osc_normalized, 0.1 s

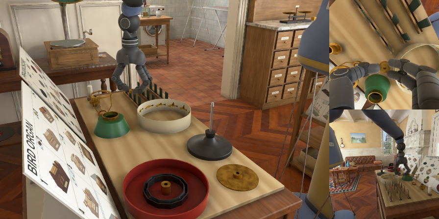R 857 -266 103, 1 0 -100, -83 56 -1, 16, tips 0 -21 158, 15 18 160, -15 17 160. Camera 1069 731 493, -30 -86 -42, -94 33 0

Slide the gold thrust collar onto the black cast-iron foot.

[-0.063, 0.127, 0.040, -0.001, 0.001, 0.073, 0.98, 0.000, 0.000, 0.000, 0.000, 0.000, 0.000, 0.000, 0.000, 0.000]
